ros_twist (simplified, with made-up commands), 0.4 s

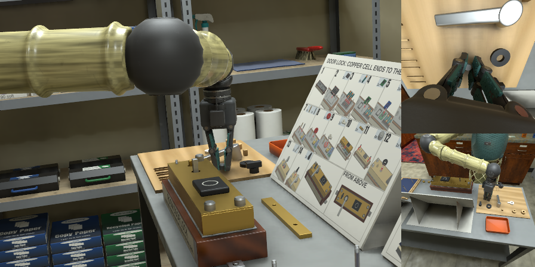R 709 72 32, -1 0 -100, 97 -24 -1, 13. Camera 510 -1206 381, 12 97 -21, 99 -14 -8

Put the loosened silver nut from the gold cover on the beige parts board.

twist: {linear: {x: 0.001, y: 0.001, z: -0.011}, angular: {x: -0.02, y: 0.00, z: -0.01}}
gripper: {position: 0.009}
